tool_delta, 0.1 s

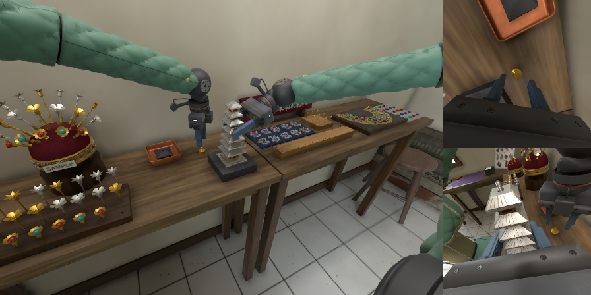R 31 286 534, -82 42 -39, -43 0 90, 53. L -76 375 617, 0 100 0, 17 0 98, 46. Camera 1237, 0 55 83, 100 0 0

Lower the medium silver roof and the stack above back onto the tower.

R497500501500500500490 L500499506500500488500
